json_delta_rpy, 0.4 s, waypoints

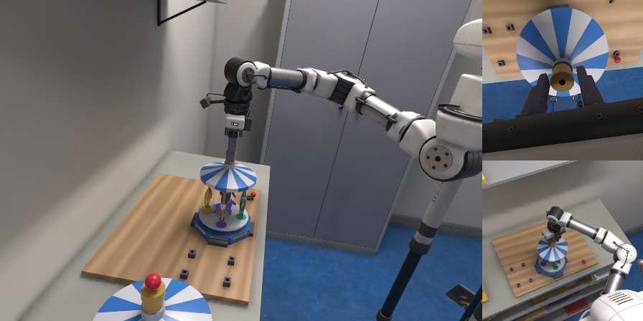R 759 -77 267, 0 0 -100, 11 -99 0, 40. Base. Camera 681 696 611, 6 -91 -42, -99 -12 12

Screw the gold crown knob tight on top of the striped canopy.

{"arm": {"rotation": {"roll": 0.1, "pitch": 0.1, "yaw": 52.5}}, "base": {"forward": 0.2, "left": 0.7, "turn_left": 0.0}}
